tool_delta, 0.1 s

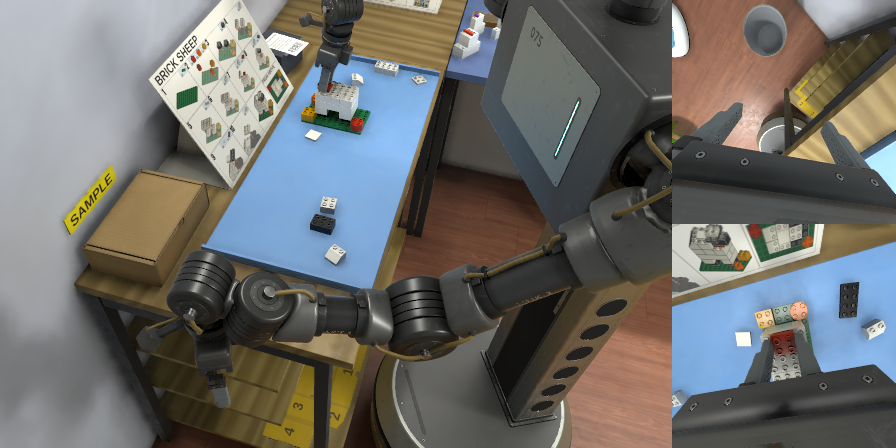R 0 817 1203, -16 99 5, 31 0 95, 31. L -155 814 428, 0 100 0, -18 0 98, 110. Base. Camera 927, 2 75 67, 100 -3 0

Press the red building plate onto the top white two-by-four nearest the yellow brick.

R498500511501499500470 L502502501500500500500 B500500500
